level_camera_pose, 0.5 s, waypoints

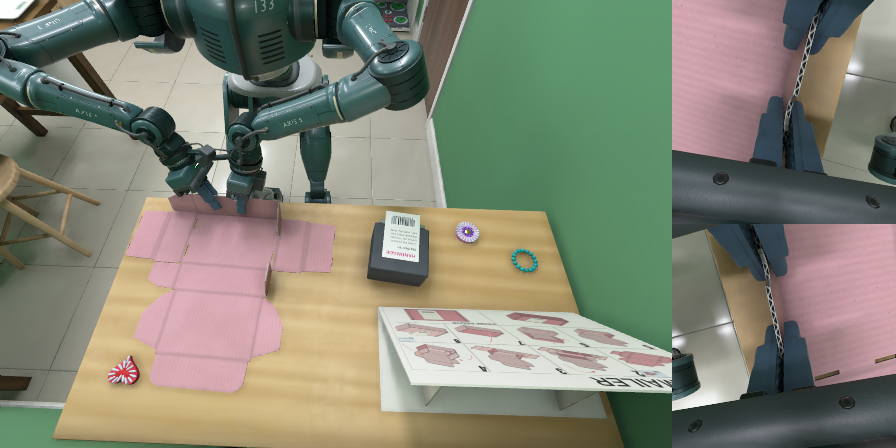R -283 631 397, 35 89 -29, -7 -28 -96, 3. L -221 638 391, -25 93 -26, 7 28 96, 5. Base. Camera 670, 1 88 48, 100 -1 0
R429658349535589471493472404003 L445659348475593474507528596005 B500500500

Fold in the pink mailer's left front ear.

R429658349534589472493472404024 L445660348474593475507528596000
